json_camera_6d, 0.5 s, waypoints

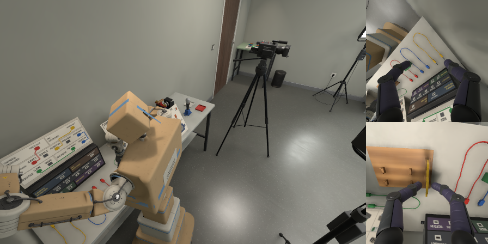R -432 329 1279, 1 78 63, -48 55 -68, 19, tips 0 -18 146, 0 18 147. L -678 435 796, 0 78 63, -96 18 -22, 73, tips 0 45 146, 0 -45 147. Base. Camera 2033, 0 -78 -63
{"right": {"position": [-0.432, 0.329, 1.279], "rotation": [0.875, 0.298, -0.381, -0.483, 0.552, -0.680], "gripper": 0.019, "thumb": [0.000, -0.018, 0.146], "index": [0.000, 0.018, 0.147]}, "left": {"position": [-0.678, 0.435, 0.796], "rotation": [0.278, 0.601, -0.749, -0.961, 0.176, -0.215], "gripper": 0.073, "thumb": [0.000, 0.045, 0.146], "index": [0.000, -0.045, 0.147]}, "base": [0.000, 0.000, 0.000]}

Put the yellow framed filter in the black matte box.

{"right": {"position": [-0.432, 0.332, 1.281], "rotation": [0.874, 0.305, -0.378, -0.486, 0.549, -0.680], "gripper": 0.014, "thumb": [0.000, -0.013, 0.146], "index": [0.000, 0.013, 0.147]}, "left": {"position": [-0.678, 0.435, 0.795], "rotation": [0.278, 0.601, -0.749, -0.960, 0.176, -0.216], "gripper": 0.074, "thumb": [0.000, 0.045, 0.146], "index": [0.000, -0.045, 0.147]}, "base": [0.000, 0.000, 0.000]}
